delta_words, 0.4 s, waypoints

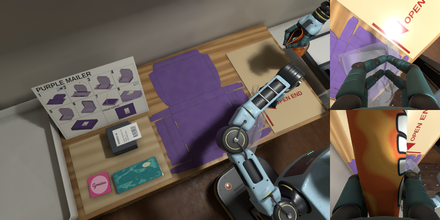R 528 768 614, -41 89 -21, 46 0 -89, 0, tips 18 -12 129, 19 5 127, -19 9 129, -19 -7 128. L 435 886 403, 1 100 1, 85 0 -53, 0, tips 18 10 130, 19 -3 128, -19 -9 130, -19 6 129. Base. Camera 1030, 0 93 38, 100 0 0

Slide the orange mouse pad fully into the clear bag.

R right 20 up 64 near 26 tipnear 8 ccw 2 tipleft 14 close 1t500516492i500480488m500476486r500522487 L left 27 up 50 near 12 tipaway 20 cw 15 tipright 18t500482490i500522486m500527483r500475484
